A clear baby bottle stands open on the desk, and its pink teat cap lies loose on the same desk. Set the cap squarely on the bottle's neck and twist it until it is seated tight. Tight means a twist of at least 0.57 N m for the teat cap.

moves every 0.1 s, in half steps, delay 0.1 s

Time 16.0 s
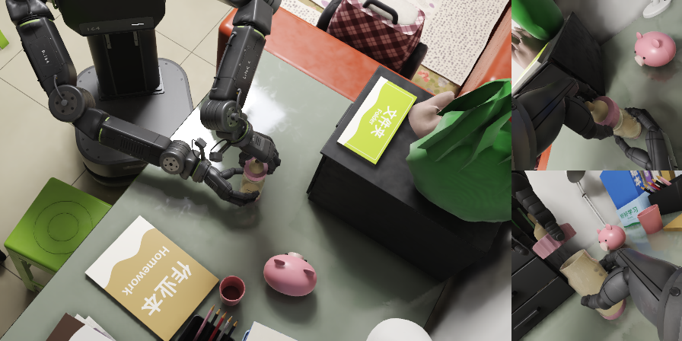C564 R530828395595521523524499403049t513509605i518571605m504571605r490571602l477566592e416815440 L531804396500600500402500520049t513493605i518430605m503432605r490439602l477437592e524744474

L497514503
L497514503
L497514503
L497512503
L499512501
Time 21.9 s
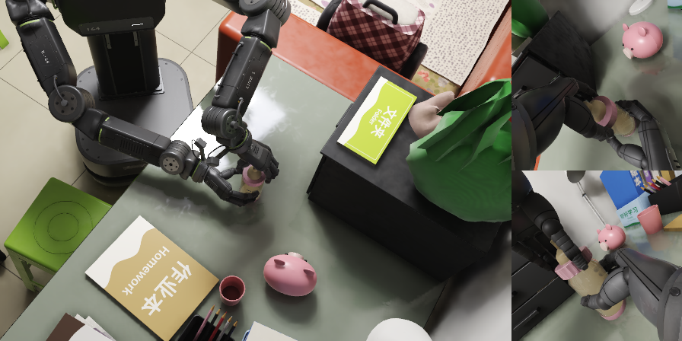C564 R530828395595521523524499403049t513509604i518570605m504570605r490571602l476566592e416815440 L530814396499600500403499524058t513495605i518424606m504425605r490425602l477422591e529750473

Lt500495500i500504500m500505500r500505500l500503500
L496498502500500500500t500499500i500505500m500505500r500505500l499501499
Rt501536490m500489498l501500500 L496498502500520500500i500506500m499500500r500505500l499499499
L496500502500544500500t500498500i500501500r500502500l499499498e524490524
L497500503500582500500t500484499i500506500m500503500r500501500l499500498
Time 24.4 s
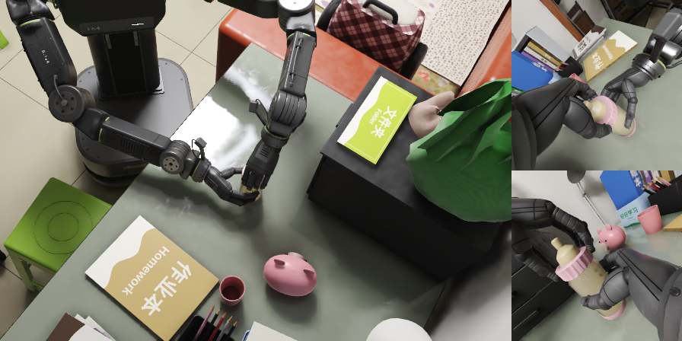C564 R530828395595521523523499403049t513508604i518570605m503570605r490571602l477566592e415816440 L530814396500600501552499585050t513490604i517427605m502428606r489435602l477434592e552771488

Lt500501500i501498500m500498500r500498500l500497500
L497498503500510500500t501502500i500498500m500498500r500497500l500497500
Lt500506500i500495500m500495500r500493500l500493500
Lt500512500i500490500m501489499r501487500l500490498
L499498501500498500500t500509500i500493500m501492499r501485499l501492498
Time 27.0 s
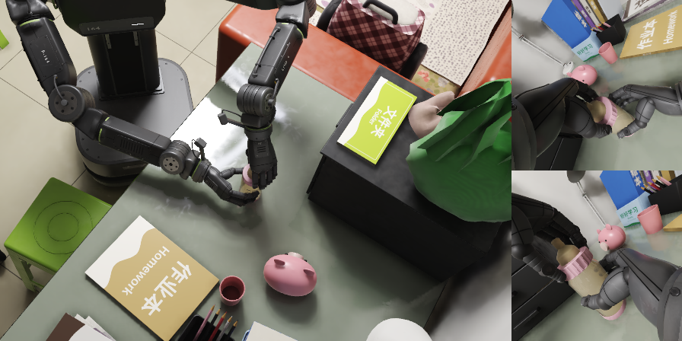C564 R530828395595521523524499403049t513509604i517570605m503571605r490571602l477566592e415815440 L530813396500600500477500597049t513489605i518428605m503428605r489433602l477433591e550762490

R499502501500498500500 L499508501500540500500e507514504
R499502501 L499510501500546500500
L499510501500548500500
R499502501500498500500 L499508501500548500500
L499508501500548500500t499466491
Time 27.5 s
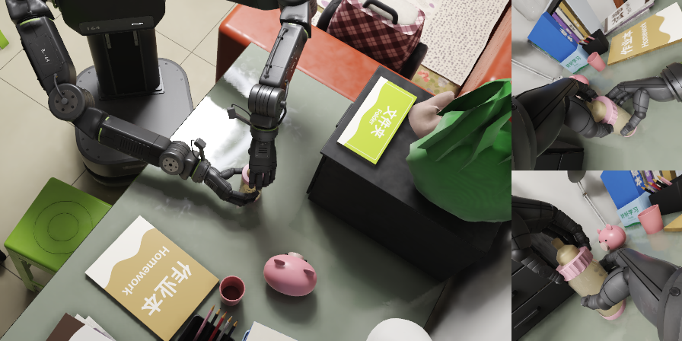C564 R530828395595521523524499403049t513508604i518570605m503570605r490571602l477566592e416814440 L530814396500600500503500600049t516490605i517428605m502429605r489435601l477433591e552764491

L497508503500550500500
L497508503500550500500t496466491m502512498r501502500
R499502501503496500500 L497508503500550500500t494466490
L497508503500542500500
L497508503500534500500t492467490m503513497r501500501
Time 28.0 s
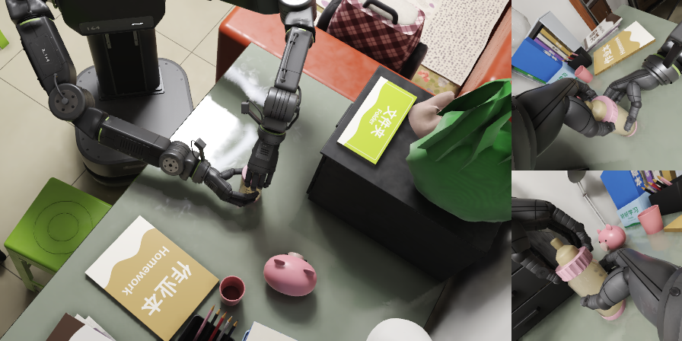C564 R530828395595521524524499403049t513508605i518570605m503570605r490570602l477566592e416814440 L531814396500600499534501594048t519489605i517427605m501429605r489437602l477433591e553769491

R499500504500496500500 L495508503501526501500t490467490
L495508503503522500500
L495508503503522500500t488468490i501524496
R499500501500500500500 L499500501500496500500t487468490
Lt486468490m504513498
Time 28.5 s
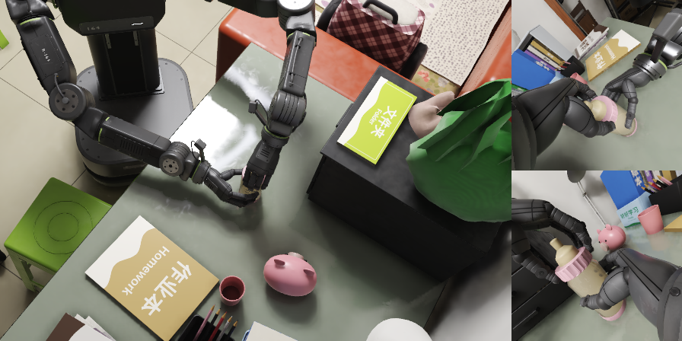C564 R530828395595521523524499403049t514507605i517569605m503569604r490569602l477566592e416814440 L531814396499600500546501589048t520488604i516427605m501429605r489436603l477433591e552771489

Ri500483498m500492500r500496499l500499500
L497500503t486467490
hold
R496498504 L497500503500508500500t486467489r501504499
L497500503500520500500
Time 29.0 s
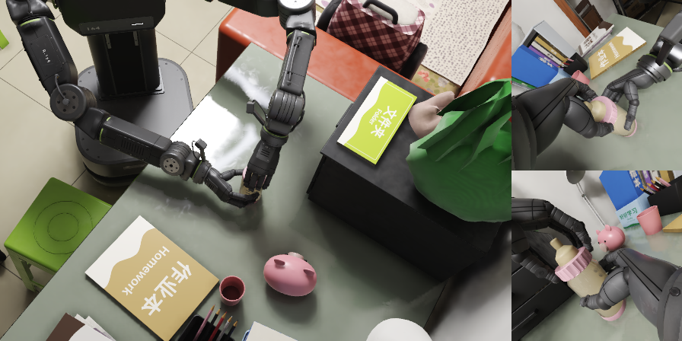C564 R530828394595521522523499403050t514507605i518569605m503569605r489569602l477565592e416815441 L531814396499600499540501591048t516489605i517428605m502428605r489435603l477433591e553771490

L497500503500526500500
L497500503500524500500
Rt499537490m500491499l500501500
hold
L497500506
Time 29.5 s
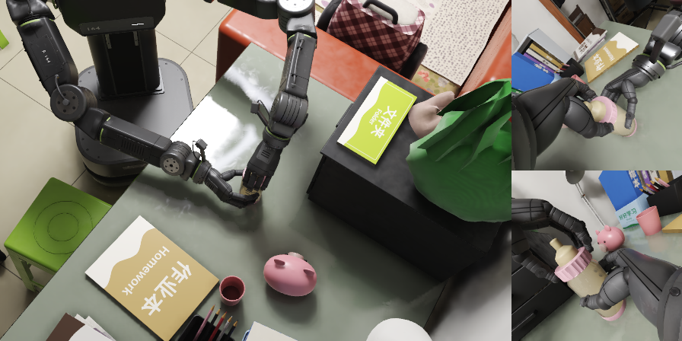C564 R530828394595521521522499402050t514507605i518569605m503569605r489569602l477565592e416815441 L531814395499600499549501587048t517489604i516428605m502428605r490435602l477433591e552772489

hold
hold
L499498501500500500500
Li502523496m503514497
hold
hold
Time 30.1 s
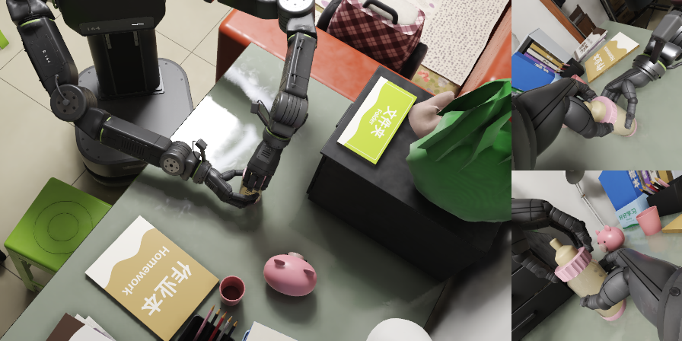C564 R530828394595521521522499402050t514507605i518570605m503569605r489569601l477566592e416815441 L531814395499600499548502588048t516489604i516428605m503428605r490435602l477433591e552772489

hold
L499498501500500500500
hold
Rt498537490r501496500l500499500
L497498503i501521497
L496498504499506499500t494478496i501513499m501508499r500502499
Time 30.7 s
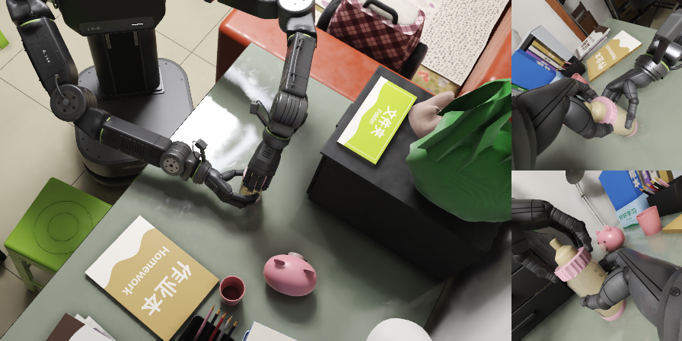C564 R530828394595521521522499403050t514508605i518570605m503570605r490569602l477565592e416815441 L531814395498600499545501589048t515490604i518428605m504428605r490435602l477433591e552772489

L496498504499510499500t498496500i500502500m500501500r500501500
L496498507500512497500t500501500i499499500m500499500r500499500l500499500
L497498506501504499500t498501500i499499500m500499500r500498500l500498500
Rt499523496i500489499m500494499r500497500 L497498506500494500500t498502500i500499500m500498500r500497500l500497500
Rt500504500i500498500m500499500r500499500 L497496503500486500500t499502500i500498500m501498500r500497500l500497500
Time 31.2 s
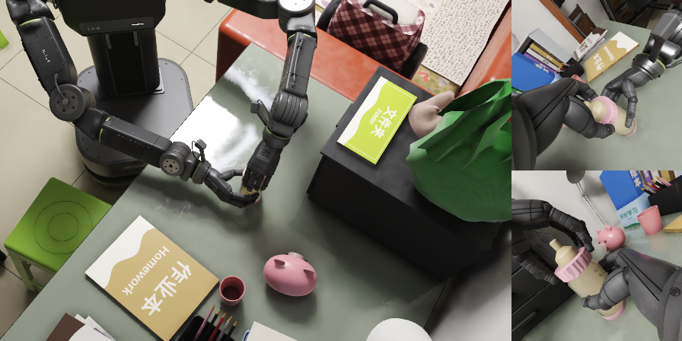C564 R530828394595521523524499403050t512508605i518570605m503570606r490570602l477565592e416814440 L531813396499600499548501588053t517492605i517426605m503426605r489434602l477432591e552772489

Rt501499500i500501500m500501500r500501500l500501500 L497496503500484500500t498509499i501493500m501493500r500490500l500490499
R497500503500498500500t500498500i500501500m500501500l500502500 L497496503500488500500t498513500i500488500m500488500r500486500l500487497
Rt500499500i500502500m500502500r500502500l500503500 L496496502500492500500t498513500i500488499m500487500r500487500l500487496
Rt500498500i500502500m500502500r500503500l500503500 L497496500t498508500i500495500m500493500r500490500
Rt500493499i500507500m500507500r500507500l500510500 L497492500r500494500l500496498
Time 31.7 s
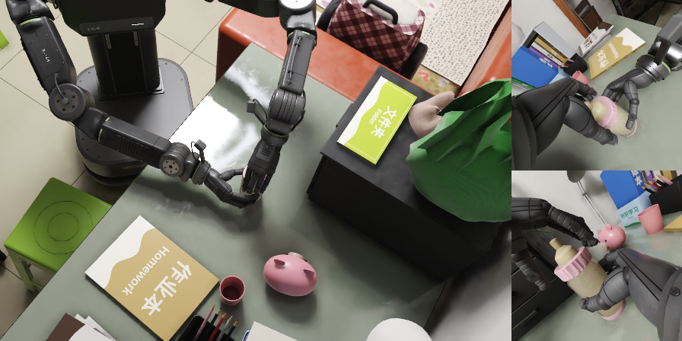C564 R530828395595521524525499403055t513505605i518573605m503572606r490572602l477568592e416813440 L531813396499600499541501591080t514506605i518412605m504413606r489418603l477417588e553771490

Rt500490499i500511500m500511499r500511500l500513498 L497482503t499502499i500501500r500495500l500498499
Rt500488500i499512500m500515500r500512500l500513496 L497464503499498499500
Rt500490499l500510495 L497440506497496500500i500499500
Ri500505499r500508500l499508496 L499424510493490499500
Rl499504498 L502422518486480498500e508470534
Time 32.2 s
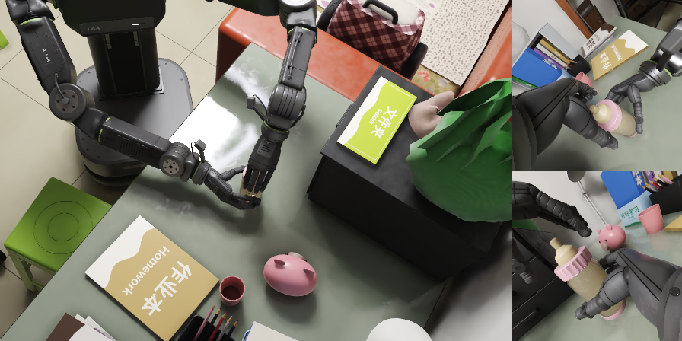C564 R530828395595521524525499403081t513491603i517587605m503589606r490586602l477585587e416813440 L531807396499600498539502592080t513509604i518412605m504412606r489412603l476414587e553770491

R492496503 L506430529477472496500
R482494500 L511440542473466494500
R464488495 L514450556471464496500
R438480488l500501500 L518460573471464496500
R417468482 L520468582473466497500
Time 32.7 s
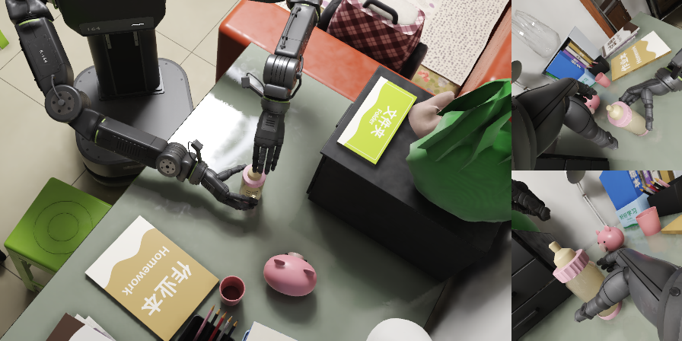C564 R527827394595521524525499403081t513489603i518589604m503589606r490591602l476587586e414814439 L533795402504599483520515597080t513509603i518412605m504412606r489412603l476414587e556766501

R405456480 L521478581477472498500
R405446480 L518486570483478498500
R418444483 L514492553489486498500
R437450486 L509496535
R457458491 L504496520497496500500
